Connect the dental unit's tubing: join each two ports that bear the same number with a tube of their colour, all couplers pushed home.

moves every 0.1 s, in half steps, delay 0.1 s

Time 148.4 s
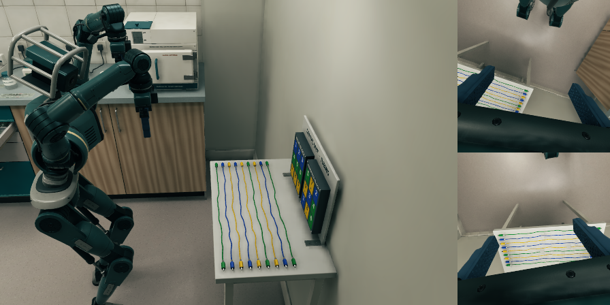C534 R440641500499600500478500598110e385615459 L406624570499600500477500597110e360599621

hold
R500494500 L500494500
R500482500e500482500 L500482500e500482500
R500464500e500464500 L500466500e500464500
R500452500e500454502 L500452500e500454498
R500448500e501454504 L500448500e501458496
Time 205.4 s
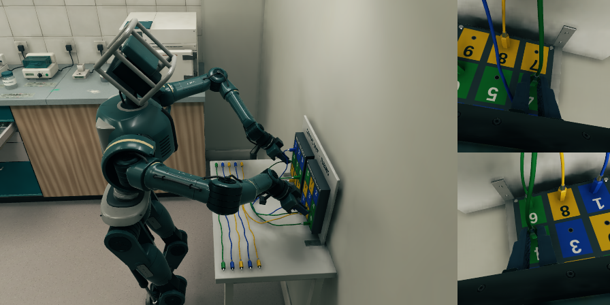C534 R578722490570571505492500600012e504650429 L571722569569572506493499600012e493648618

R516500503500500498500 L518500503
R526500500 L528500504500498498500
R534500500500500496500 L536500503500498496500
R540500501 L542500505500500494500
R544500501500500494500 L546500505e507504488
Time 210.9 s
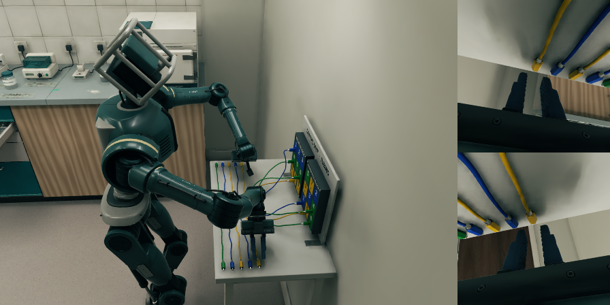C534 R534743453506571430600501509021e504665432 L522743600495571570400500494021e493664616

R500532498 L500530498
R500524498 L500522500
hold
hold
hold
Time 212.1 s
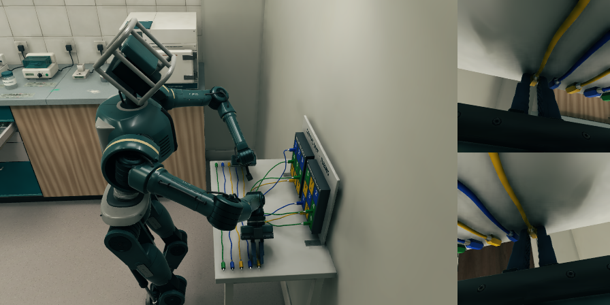C534 R533748452506571430600500509012e504668433 L521748599495571571400500494012e493668614

R504444502502488498500 L504442498498512498500
R503414508504478496500 L504412494496520496500
R501402514506470494500 L505402488494530494500
R505404520507464492500 L509406481495536492500
R508418529507462492500 L512422473494538494500
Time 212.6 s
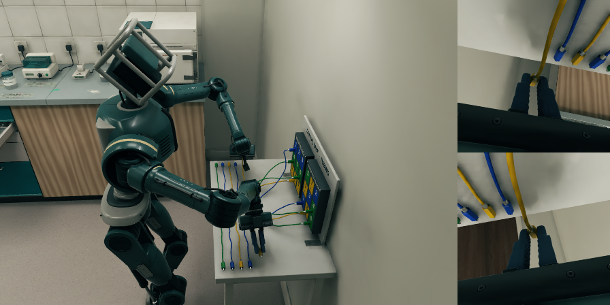C534 R534733454519573434597497524012e503658426 L522733598508573568400503509012e491657621

R511434539506462494500 L517442465494538494500
R515448547508462495500 L523460458494538494500
R516464553508462495500 L528476450495538492500
R520476558509462493500 L530490444493538491500
R523486564509462493500 L532504440492538493500
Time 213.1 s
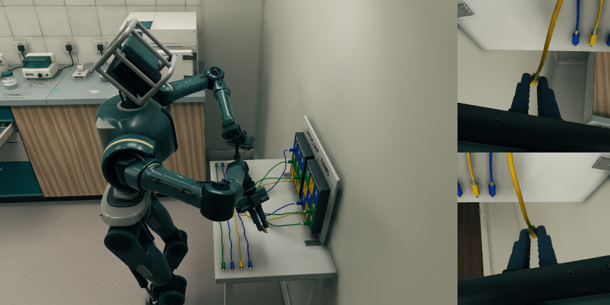C534 R537716465543575451583489555012e500648422 L527718588535575556410511542012e489648623

R525494568509462493500 L535514438492540493500
R527500570509462493500 L541524437493540491500
R531506572509460493500 L545530433493540491500
R537514575509460493500 L547534431493538491500
R541518575509462493500 L551538432492538493500
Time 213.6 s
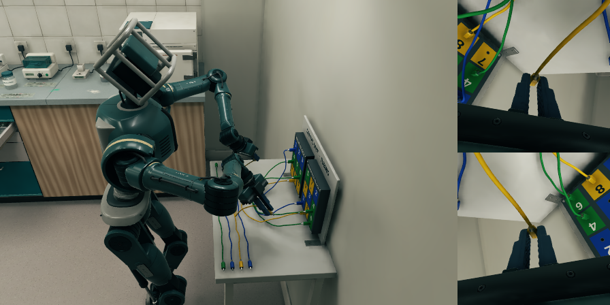C534 R544715483562575475557479579012e502647426 L537723571557575534431520570012e492650619

R545518575509462493500 L555540432492540493500
R551518574509462493500 L559540434493540491500
R555518570508460495500 L563538436493538491500
R559516568509460493500e511508521 L566534441492538493500e512520475
R563514565509462493500 L570528445492540493500e510514477
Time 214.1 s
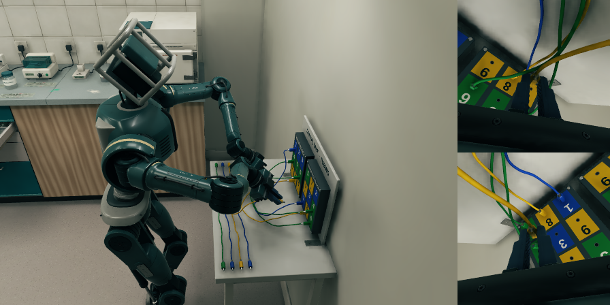C534 R557719503570572504525470592012e505651432 L552733553569572507461529587012e496657612

R566510559509464493500 L572520451493538491500e510514477
R561506547506468494500 L563512460492532493500
R548502532506476496500 L548506473494524496500
R527498516504488498500 L527500488
L508500497
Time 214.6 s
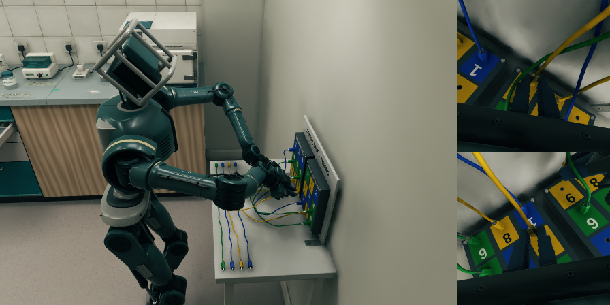C534 R572722517568567530495464593012e508653437 L569738542571568481491536593012e498660606

L500498498500500500500
L500500500
R502500500 L502500500
R508500501 L510500501
R516498503 L518498499500500498500
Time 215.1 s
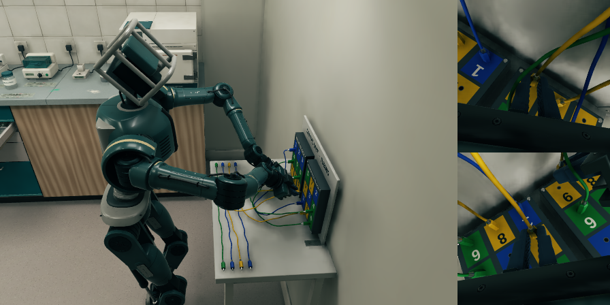C534 R573722517568566531493463593012e508653438 L570738541571568479492536593012e499660606

R518500503 L520498499
R516500501 L516498501
R514500499 L516500503
R516500501500500498500 L518500501
R524500500 L524500504500498498500
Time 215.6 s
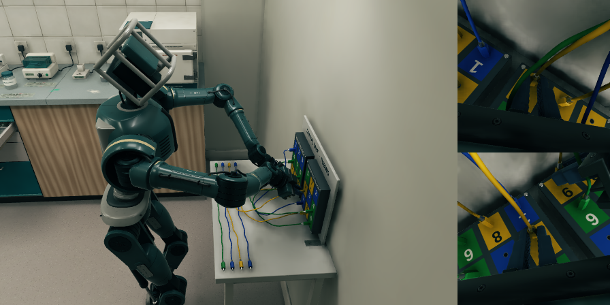C534 R577722518568566532493463593012e508653440 L575738541571567479493536593012e499660604

R532500500500502496500 L532500504
R538500501 L538500505500498496500
R542500501500504494500 L542502505
R542500501 L540502505
R536500501
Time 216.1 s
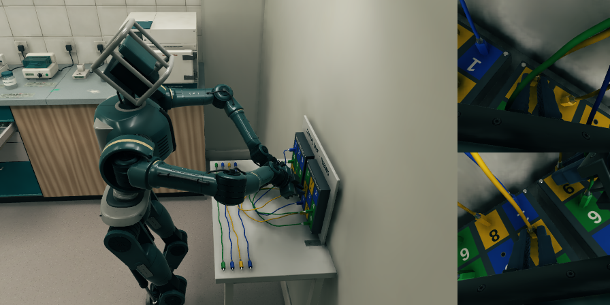C534 R579722518568567531494463593012e509654442 L576738541571567479493536593012e500660602

L538500505500496494500
R534500500 L536500505
R524500500500502496500 L526500504
R512500499 L514500503500498496500
R502500498500500498500 L504500502500498498500
R494500498 L496500502
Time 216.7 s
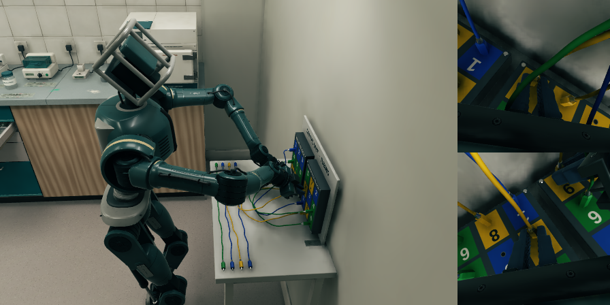C534 R579722518568566531493464593012e509654441 L576738541571567479493536593012e500660603

R494500498 L496500500
R494500498
L496500502
hold
R494500498500502500510 L494500502500500500510
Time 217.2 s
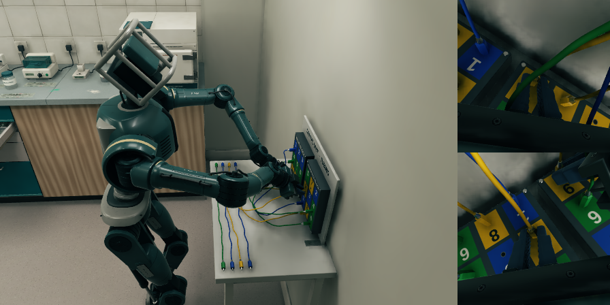C534 R579722518568566531493463593012e509654440 L576738541572567479493537593012e500661603

R492500497500502500509 L494500502500500500509
R496498500500500500500
R500500500
R498498500 L496498498
R480486493e495482488 L480482503
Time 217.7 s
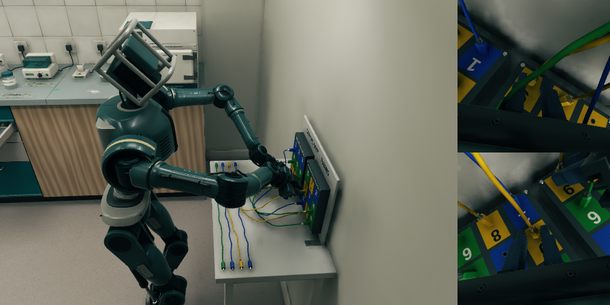C534 R578722518569566531493463593021e509654440 L576738541572567479493537593021e499661604

R461472485500502500500 L459464509
R444466472498508502500 L439446518e483456547
R432468463498516504500 L426440521502498500500
R433478455496524504500 L426450529502488502500
R437494449494530506500 L431470537504476506500
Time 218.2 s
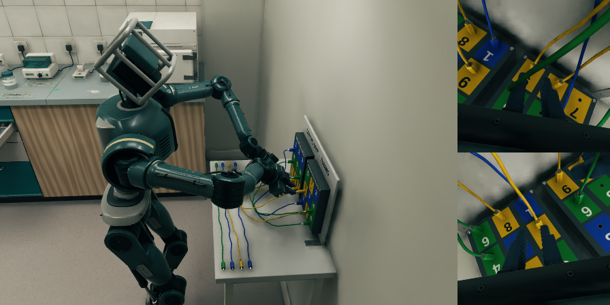C534 R567715513569567527499464593021e506648433 L564727544572567480492536593021e496652613

R442500446491534507500 L439482544506468506500
R444500442491536507500 L445488546508464507500
R448498440491536507500 L448490550507462509500
R450498436493536508500 L450490555507462509500e496484506
R453498434493536508500 L450488559507462509500e493484510
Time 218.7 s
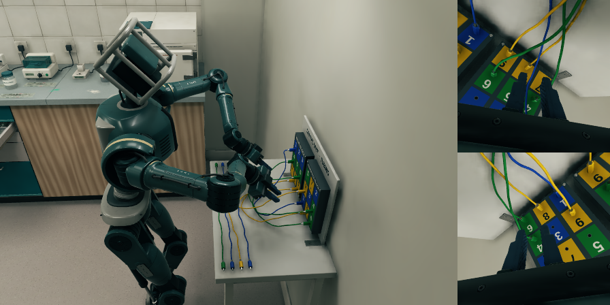C534 R552714498570572501528471591021e503647428 L547722555570571503466531589021e493648618

R455498435492536505500 L450486559507462509500e493488508
R459500435492536505500 L452486559508462507500e493488510
R463504433491536507500 L451488561508462507500
R465506435491536507500 L453490561507462509500
R464508437493536508500 L455492561505462508500
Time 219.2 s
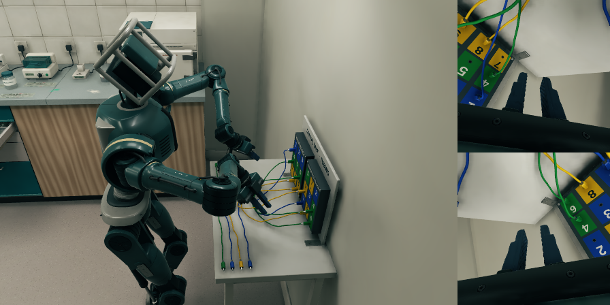C534 R540713481562574475558479579021e501646424 L534718571560574530436522574021e490645621

R468512440493536508500 L460498559505464508500
R470516442491536507500 L462502555507464509500
R474522444492534505500 L462510551507462509500
R476526448492534505500e498510494 L464516550508462507500
R479532452494534506500e502514504 L469524546508464507500
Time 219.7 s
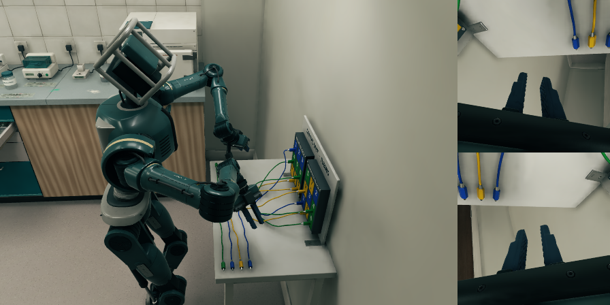C534 R532717465546575452581487557021e499649421 L523717586541576551414513549021e488646625

R481538459493536508500 L473532542507464509500
R485548465493536508500 L477542536507462509500
R488556469491534507500 L480552531506464506500
R490566477492534505500 L484566523506464506500
R491568483494532506500 L487574517506464506500
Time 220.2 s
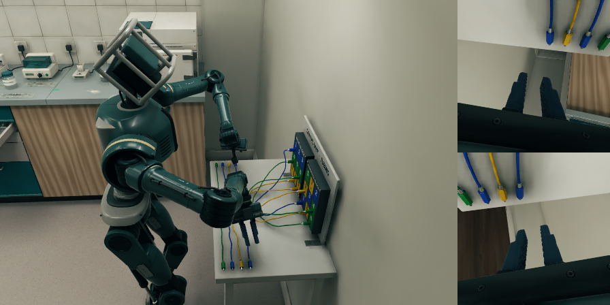C534 R527728454523573436596496529021e500655423 L516727596516573566402505518021e489653624

R495560490496526506500 L491570509506472506500
R496546494498520504500 L496554504504480504500
R498526500 L498530502502490502500
hold
R500500500500500500500
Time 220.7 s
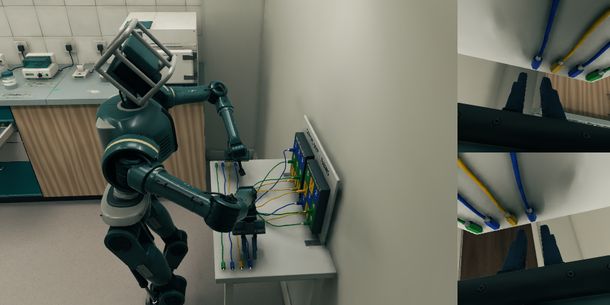C534 R526742451506571430600500508021e503664428 L514742599496570571400500495021e492664619

hold
R502502500 L502502500
R502514500 L502514498500498500500
R502528502500502500500 L500528498500496500500
R500534502 L500534500500496500500
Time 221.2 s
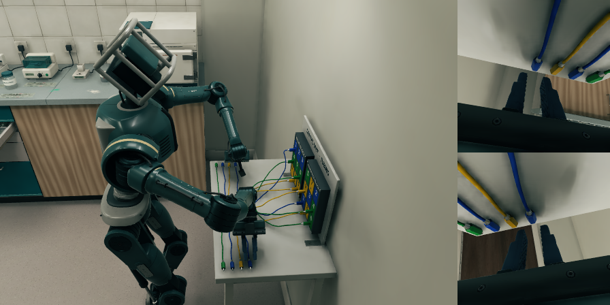C534 R526743451506571430600500508021e503665428 L514743599496571571400500495021e492664618

R500528500 L500528500
R500516500 L500516500
hold
hold
R500504500500500500479 L502504500498500500479
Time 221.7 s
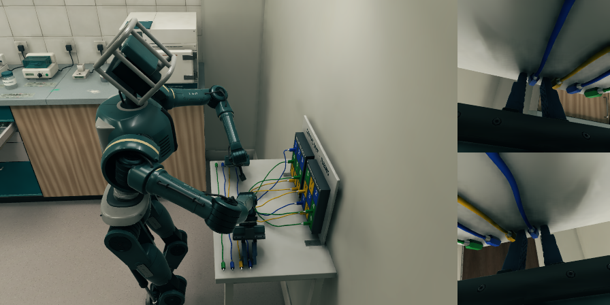C534 R526748452505571430600500507021e503668430 L514748599495570571400500493021e492668617

hold
hold
hold
hold
hold
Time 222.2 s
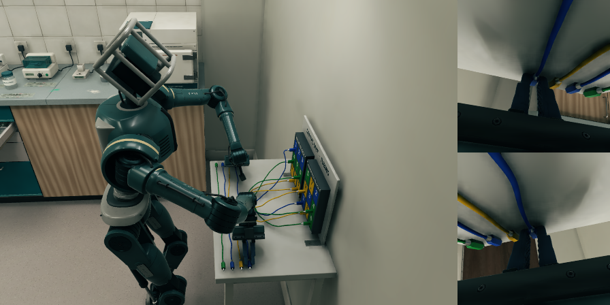C534 R526748452505570429600500507012e503668431 L514748599495571571400499493012e492668617

R504474500502496500500 L504478500500504498500
R506444502502490500500 L504450498500510498500
R506412504502480498500 L504422494498520498500e497442518
R503398508502472498500 L507410490498530498500e495436518
R507398515502466498500 L511408483498534498500
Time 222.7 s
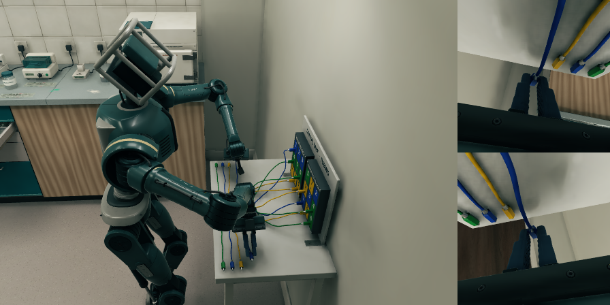C534 R527735452513572432598499518012e502662427 L515737598503571570400501504012e492661619

R509408521500462498500 L516418477500536500500
R510422529500460496500 L520426469500536500500
R508436535502460496500 L523436464498536498500
R509450541502460498500 L529446458498536498500
R511462545502462498500 L534456452498536498500
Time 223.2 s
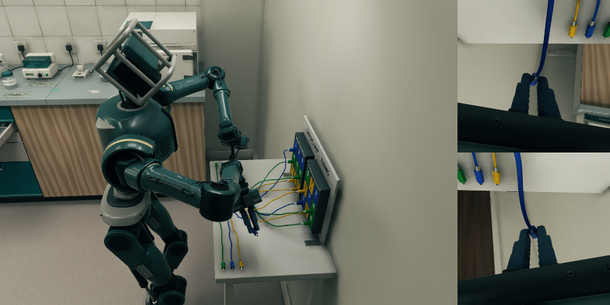C534 R529714460538572442586496551012e500648422 L520717590527572563407503536012e490647622

R512472549504462498500 L536464448498536498500
R512480551504460498500 L540470445496536498500
R512492555502460496500 L542476441496536498500
R514502557502460496500 L547482439498536496500
R516510557504460498500 L550488439498536496500
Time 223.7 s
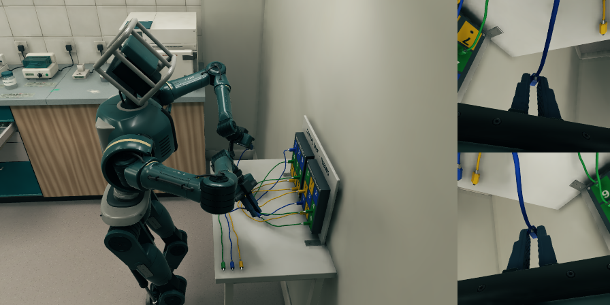C534 R532708473557572461562493578012e500643423 L530709576547573549424506564012e492641618

R520516558504460498500e507498513 L553490438496536498500
R526524560502460498500 L557492436496536498500
R534528559502460496500 L559496436498536498500
R546534557504460498500 L561500438498536498500
R558534556504460498500 L562498440496536498500
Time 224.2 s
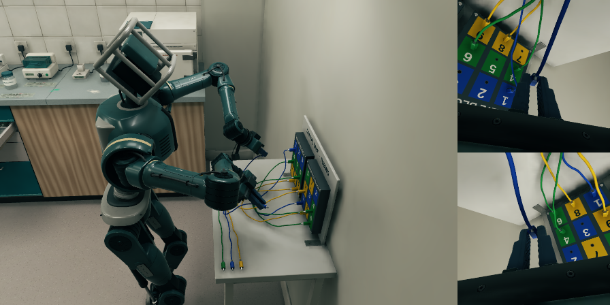C534 R539714489568572486530490595012e502644427 L545707559562573530449508585012e495639611

R576530552504462498500 L566498443496536498500
R595526547504466496500 L570500447498536496500
R606518538504472498500 L572500451498536496500
R606512530502476498500e512504525 L569500455496536498500
R591506521502484498500e512500527 L559498466496530498500
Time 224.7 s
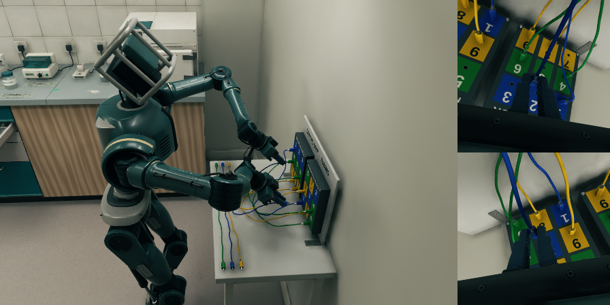C534 R562721501570571509500487599012e505648431 L563707545569572506479511597012e498641606

R569502513502490498500 L544498477498522498500
R538500505 L523498488
hold
R500498500500500500500
hold
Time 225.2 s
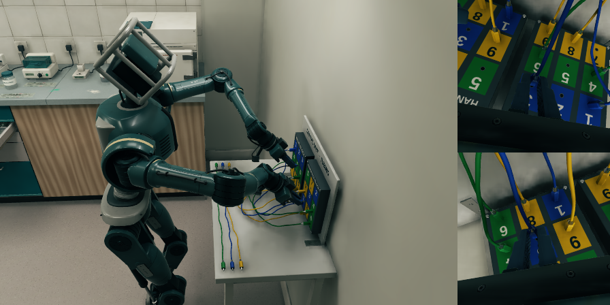C534 R574722504569570515493486599012e507648435 L571706540570571496492513599012e499642604

hold
hold
hold
R510500501 L508502503
R520500501 L516502505
R520500501 L518502503
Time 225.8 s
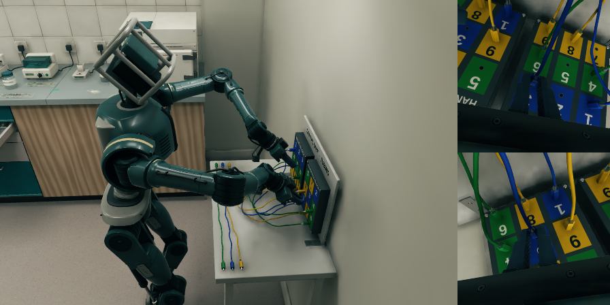C534 R576722504569570515493487599012e507648436 L573707541570571496492513599012e499643604

R516500501 L516502501500502500500
R514500501 L516500501
R516500499 L516500501
R526500500500502498500 L524500504500498498500
R534500500500502496500 L534500504500498496500
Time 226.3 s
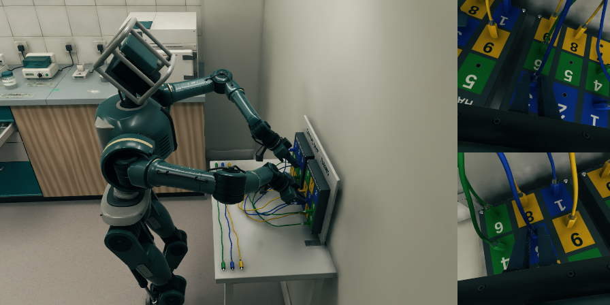C534 R579721504569571515493486599012e508648438 L575707541570572496493513599012e499643603

R538500501 L540500505
R542500501500500494500 L544500505498500494500
R538500501 L544500505
R540500501
hold
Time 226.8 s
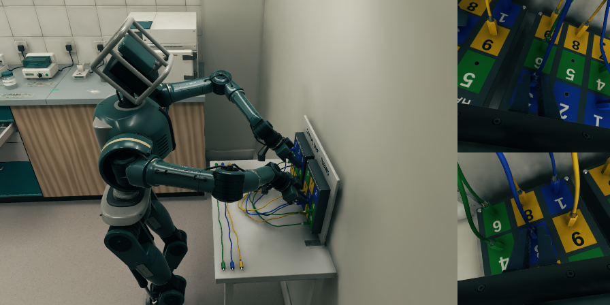C534 R580721504569571514493487599012e508649440 L577707541569572496493513599012e500644601

R538500501 L536500505
R528500500 L526500504
R516500499500502496500 L514500503500500494500
R506500498 L504500502
R498500498500500498500 L496500502500498498500
R496500498 L496500502
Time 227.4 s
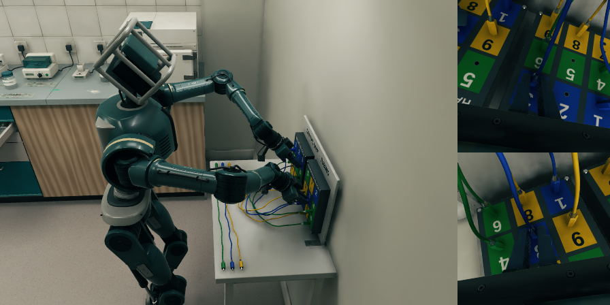C534 R580722504569571514493487599012e508649438 L577707541570571496493513599012e500643603

hold
L496500502500500500500
hold
R496500500500502500510 L496500502500500500510
R496500500500502500509 L494500502500500500509
hold
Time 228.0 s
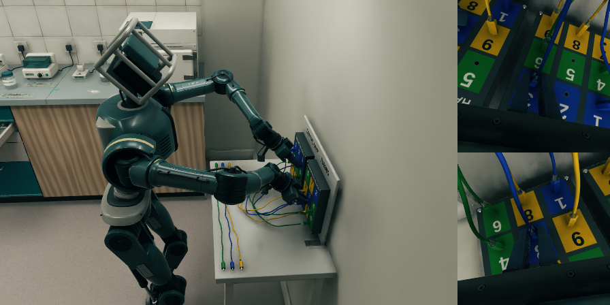C534 R580722504570570514493487599018e508649438 L576707541570571495493513599018e499644603

hold
R498498498 L498498500
R480484495 L482484501
R459468491 L460468503500498500500
R437462481500508500500e484466471 L439462512500490500500
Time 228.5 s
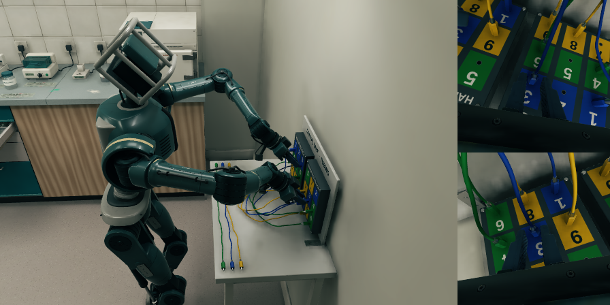C534 R577719503569571514493487599021e507648437 L573705541570571495493513599021e499643604

R426468473498518502500e484470471 L424468523502482502500e482464521
R425480462498528502500 L423486535502472502500
R429492455498536502500 L425502545502466502500
R433498451498540504500 L428514553504462504500
R436500447496540504500 L430516557504462504500
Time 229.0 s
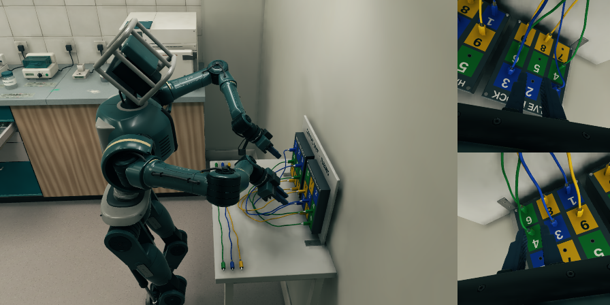C534 R558713494570571498515488598021e503643429 L554700550569572512472512595021e495636610

R438500445496538504500 L429518561502462502500
R440500444496538504500 L429518563502462502500
R442498442498540502500 L431522563504462504500
R444500442498540502500 L435524565504462504500
R446504442496538504500 L437526566504462504500
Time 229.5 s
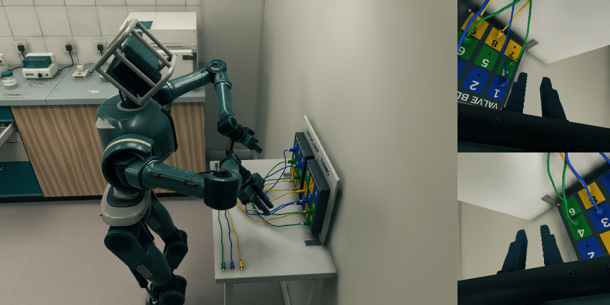C534 R542713480563572472548491587021e502643426 L535704566559573536441508580021e493637614

R448506442496538504500e495502490 L439528564502462502500
R452510444496538504500e496504494 L441534562502462502500
R456514447498538504500 L445536562504462504500
R460522449498538504500 L450540559504462504500
R463526451496538502500 L454544555504464502500e495524516
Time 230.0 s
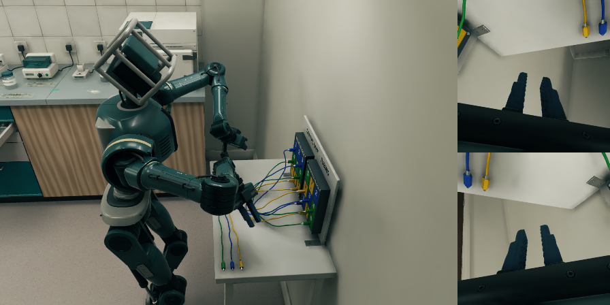C534 R529715465548573451575495566021e500644423 L520713582541573555417505556021e491642620

R467532456496538502500 L456548549502464502500
R469540460496538504500 L461552545502462502500
R474548466498538504500 L467558540502462504500
R478556472498538502500 L473564534502464504500
R483566479498538502500 L478568526502464502500
